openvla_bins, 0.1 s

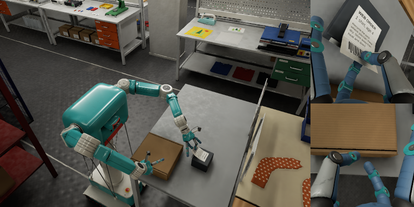R -31 378 1354, 31 15 94, 42 86 -28, 13, tips 0 -13 123, 93 0 111, 0 13 123, -91 0 113. L 262 302 1490, 46 88 14, 63 -21 -74, 0, tips 0 6 122, 77 0 122, 0 -3 121, -83 0 119. Base. Camera 2131, -3 -75 -66

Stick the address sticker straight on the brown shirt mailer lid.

128 128 128 128 128 128 25 128 128 128 128 128 128 128 128 128 128 128 128 128 128 128 128 128 128 0 128 128 128 128 128 128 128 128 128 128 128 128 128 128 128
